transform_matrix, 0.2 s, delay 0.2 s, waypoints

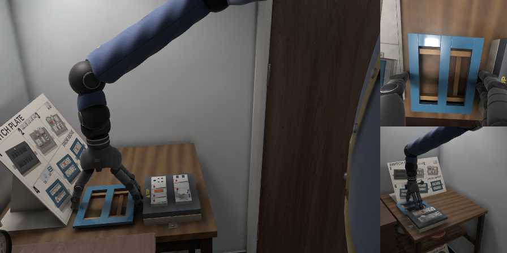R 769 -204 29, 0 0 -100, -85 -53 0, 152, tips 0 -92 176, 15 91 178, -15 91 178. Base. Camera 194 372 567, 42 -82 -38, -89 -45 -3
matrix: 0.534 -0.845 0.002 0.769 -0.845 -0.534 -0.005 -0.204 0.005 0.001 -1.000 0.029; gripper: 0.152; thumb: 0.000 -0.092 0.176; index: 0.015 0.091 0.178; middle: -0.015 0.091 0.178
base: 0.000 0.000 0.000

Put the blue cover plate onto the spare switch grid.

matrix: 0.542 -0.841 -0.001 0.769 -0.840 -0.542 -0.014 -0.204 0.012 0.009 -1.000 0.028; thumb: 0.000 -0.090 0.176; index: 0.015 0.088 0.178; middle: -0.015 0.089 0.178
base: 0.000 0.000 0.001
